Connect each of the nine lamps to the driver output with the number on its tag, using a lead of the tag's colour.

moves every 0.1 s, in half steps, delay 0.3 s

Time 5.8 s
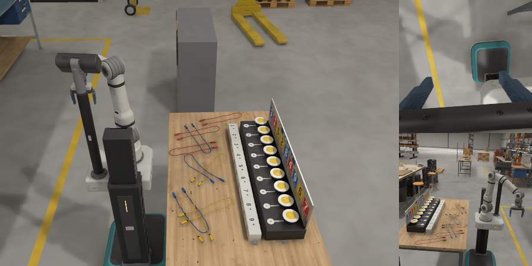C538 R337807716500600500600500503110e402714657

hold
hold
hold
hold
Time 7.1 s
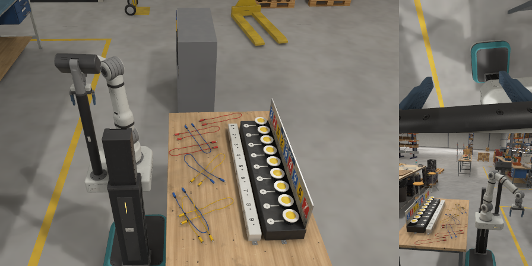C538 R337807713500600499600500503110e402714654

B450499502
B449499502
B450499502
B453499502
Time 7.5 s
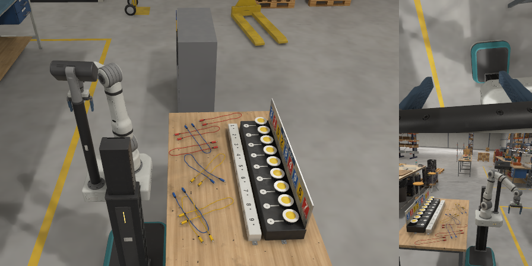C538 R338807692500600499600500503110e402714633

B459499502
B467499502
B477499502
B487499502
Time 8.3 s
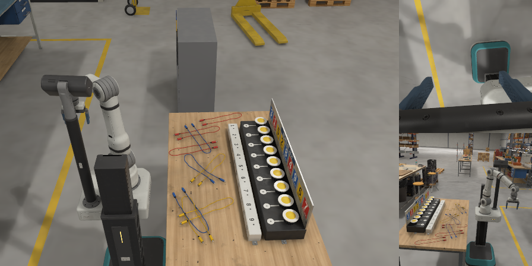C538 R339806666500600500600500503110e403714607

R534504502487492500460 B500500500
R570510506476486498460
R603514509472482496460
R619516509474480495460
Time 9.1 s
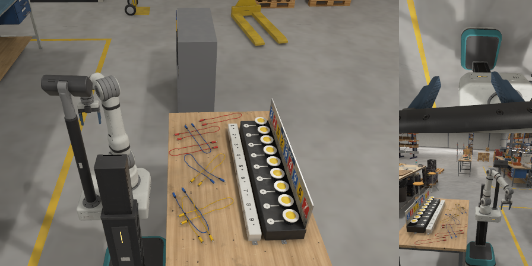C538 R364810669503597478598501519075e406714608

R635522512485474491500
R635522512485472491500
R635522512485472491500
R635524512487470490500
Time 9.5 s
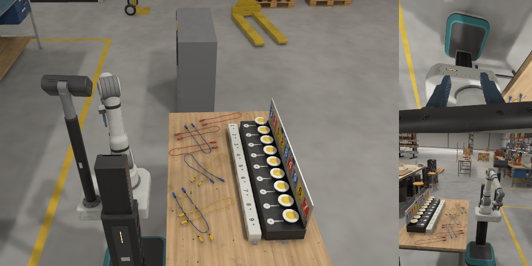C538 R388814671510594469594501534044e407714610

R637524513487468490500
R637526513490466490500
R635526514491466489500
R637526513491464489500
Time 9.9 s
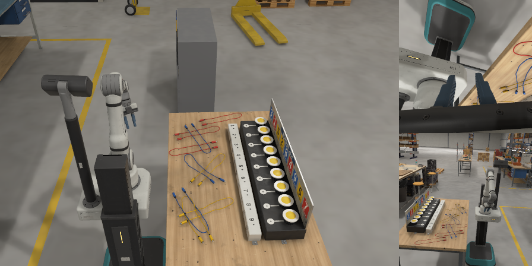C538 R419819673523590462584501554032e410715617

R635528514491462489500
R636528516493462491500
R636530516494460489500
R636530516497458490500
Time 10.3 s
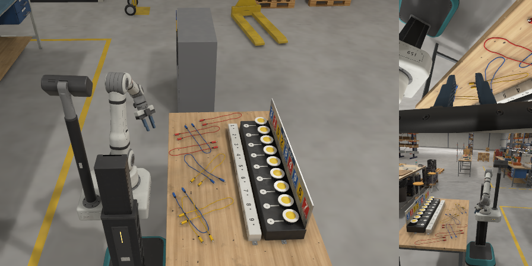C538 R444824676535586463571501570032e413716623

R633532516497456490500
R632534517497456490500
R632538517498454491500
R630540518498452491500
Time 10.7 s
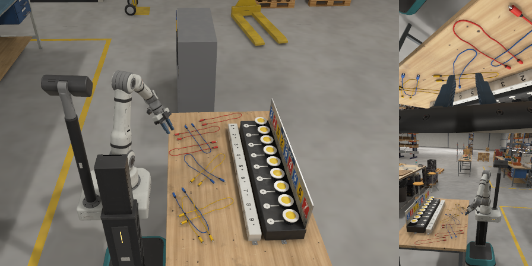C538 R475832679551582473546501589032e422719631

R629542517501448492500
R625546517501446492500
R615548518501448492500
R601550516501450494500
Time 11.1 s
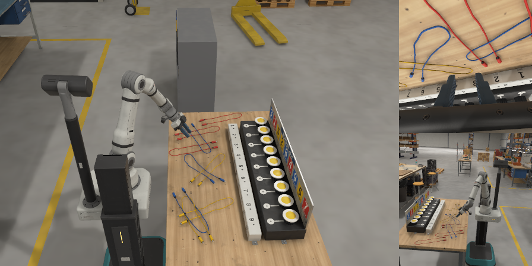C538 R499839681560579487519501598032e430722635

R577546514502456496500
R553542510503466498500
R533540510502478499500
R522538508500488500500
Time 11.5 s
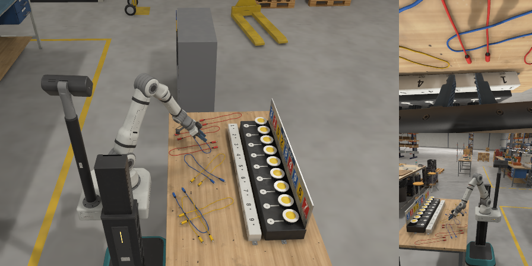C538 R522849684564576510484501599032e445727638

R512524506500494500500
hold
hold
R500500500
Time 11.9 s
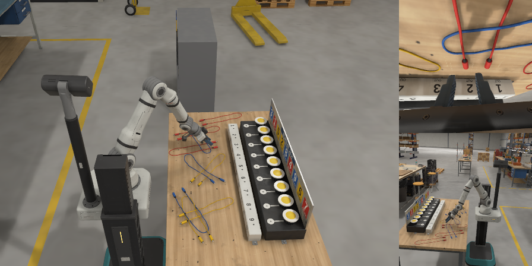C538 R529857685562576519470500596032e454733640

R504504502
R514518505
R523534507502498499500
R527542509
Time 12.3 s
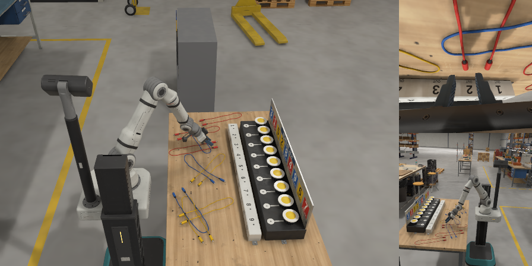C538 R529858686562576519470500595032e455734641

R525540509
R521530507
R514522505
R508510501
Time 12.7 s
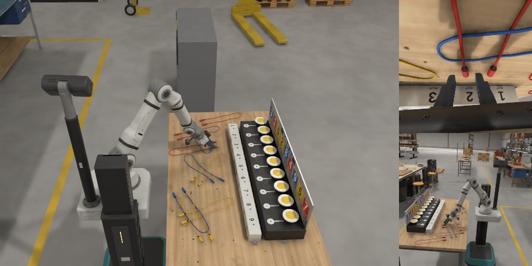C538 R534865687562575520469500595032e462740644

hold
hold
R500500500500500500468
hold
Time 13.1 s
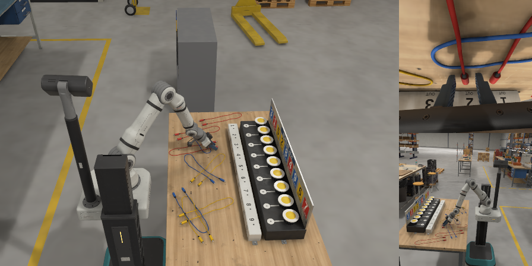C538 R536868688562575521469500595032e464742646

hold
hold
hold
hold
hold
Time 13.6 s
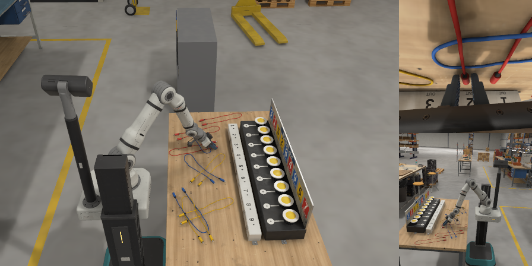C538 R536868688562575520469500595014e464742646

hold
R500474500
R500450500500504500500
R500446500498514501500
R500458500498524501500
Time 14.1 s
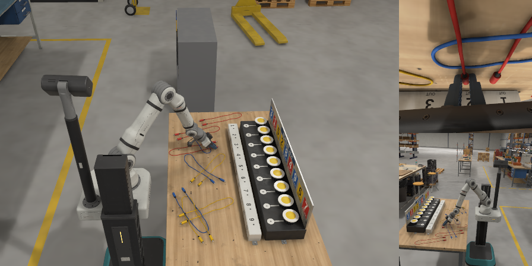C538 R536868688562575520469500595012e464742646

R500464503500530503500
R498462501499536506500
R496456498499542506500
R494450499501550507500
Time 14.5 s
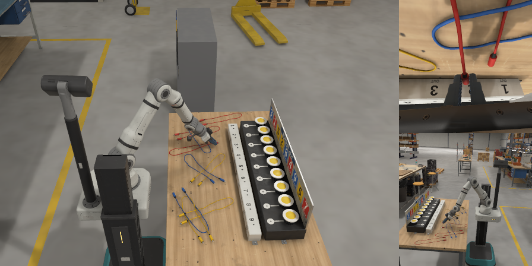C538 R536858688564576513480500598013e458737644

R494442499501562512500
R493436501503570513500
R490434503507574515500
R488434504509574515500
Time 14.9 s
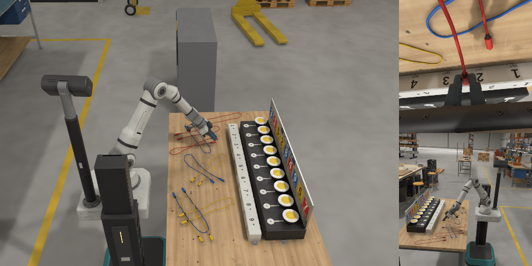C538 R535848688561579493512500599012e453735645

R487434503511574517500
R488434501512574516500
R488432501517574515500
R487430503523574513500
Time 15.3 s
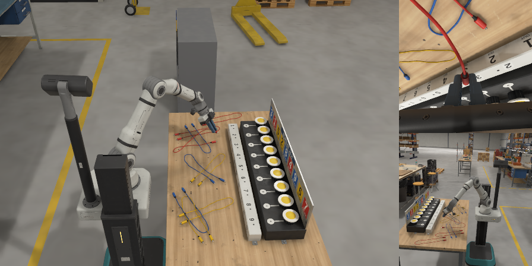C538 R533834689542586470560499580012e454737647

R487428503527574512500
R488426504530572510500
R486424505533570507500
R485422507537568502500
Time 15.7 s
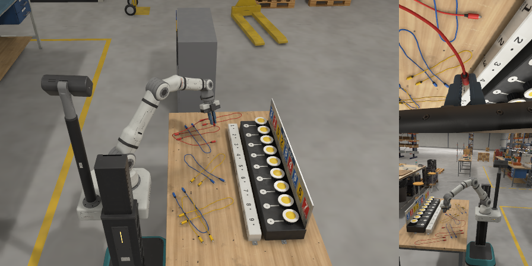C538 R531822690518592465589499545012e457738647

R484418505540566497500
R484416505541564491500
R485414507543560487500
R486414508544556481500
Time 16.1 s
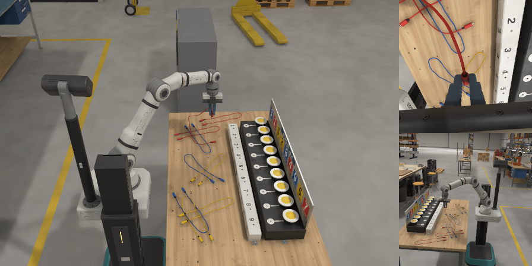C538 R528804691499599488599499489012e456732637

R486410508544552476500
R485406509544548471500
R485400509542544465500
R486398508539540462500
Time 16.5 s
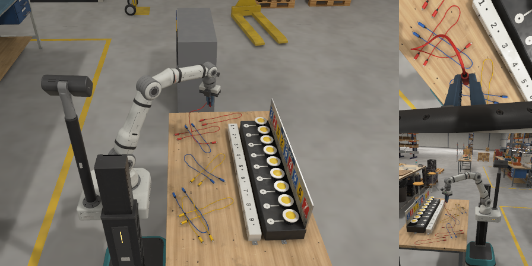C538 R525789692508599514588500453012e446724628

R488392507538536458500
R488386507536534455500
R491376507533530452500
R492368509530524451500
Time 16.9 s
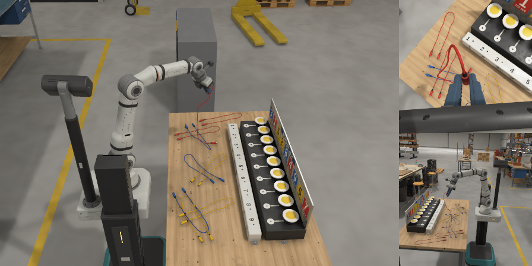C538 R522765694542583536566500425012e423715611

R492364506527518456500
R494362505522514463500
R495370504514510476500
R497382502
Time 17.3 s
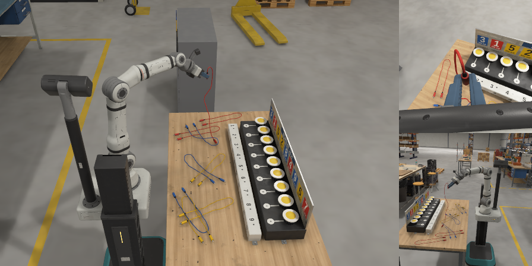C538 R520743696570559541551499414012e414714604

R500400500
R500418500
R500452500
hold
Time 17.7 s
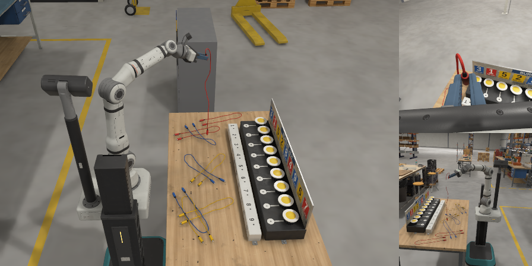C538 R519714697582541541544500410012e413713603

hold
hold
hold
hold
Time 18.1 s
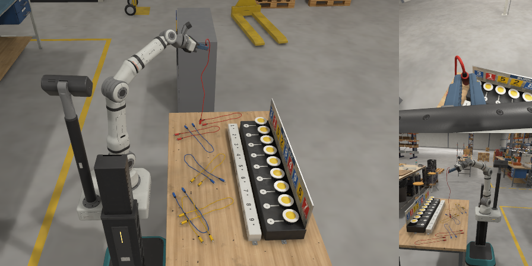C538 R519705697582541541544500410012e414714605

hold
hold
hold
hold
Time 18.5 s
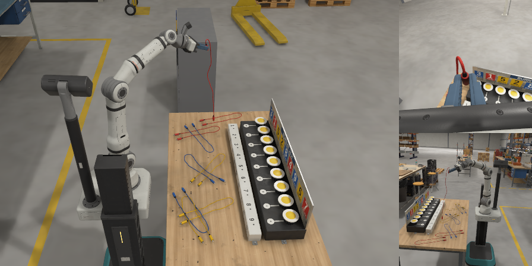C538 R519705697582541541544500410012e414714605

hold
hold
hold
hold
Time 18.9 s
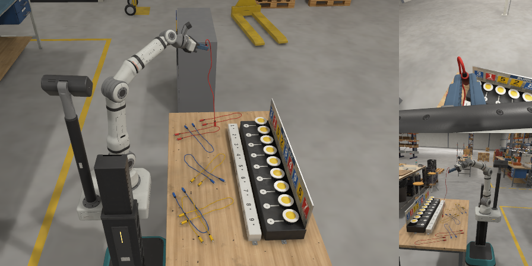C538 R519705697582541541544500410012e414714605

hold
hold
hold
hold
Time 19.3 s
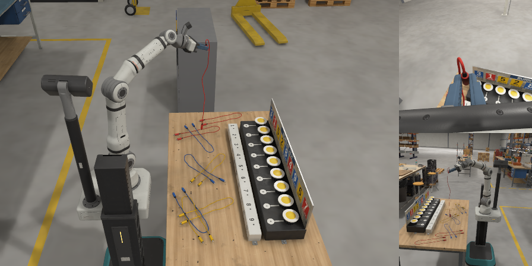C538 R519705697582541541544500410012e414714605

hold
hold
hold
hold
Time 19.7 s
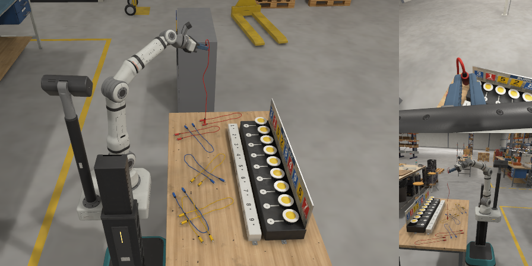C538 R519705697582541541544500410012e414714605

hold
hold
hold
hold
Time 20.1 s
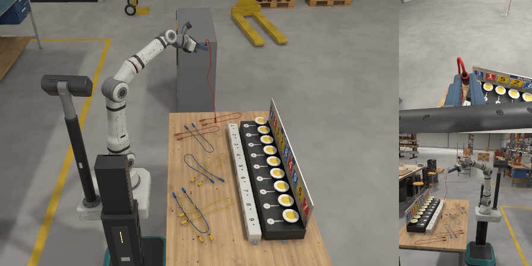C538 R519705697582541541544500410012e414714605

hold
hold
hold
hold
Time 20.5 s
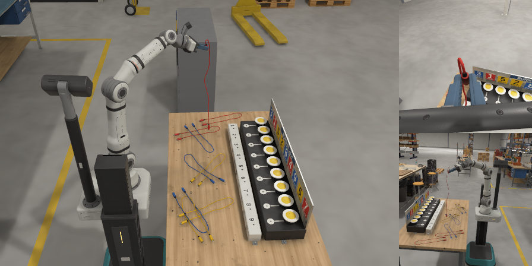C538 R519705697582541541544500410012e414714605

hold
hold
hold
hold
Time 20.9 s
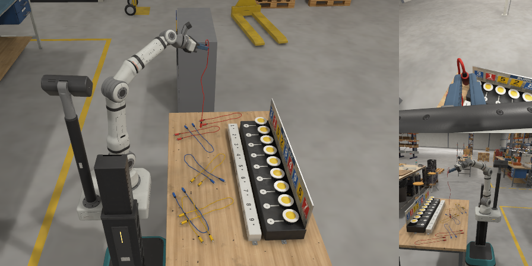C538 R519705697582541541544500410012e414714605

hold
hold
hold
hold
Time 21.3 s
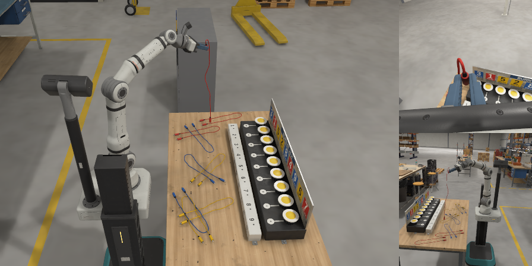C538 R519705697582541541544500410012e414714605

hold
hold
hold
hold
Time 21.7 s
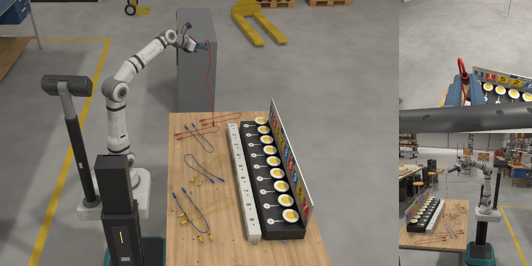C538 R519705697582541541544500410012e414714605

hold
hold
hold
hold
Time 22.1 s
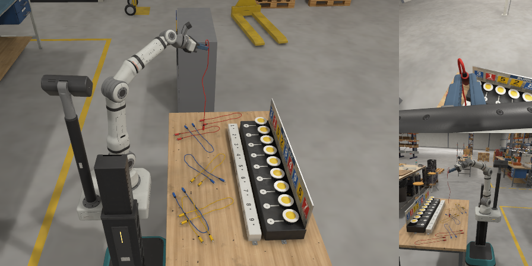C538 R519705697582541541544500410012e414714605

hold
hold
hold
R486518475497502502500
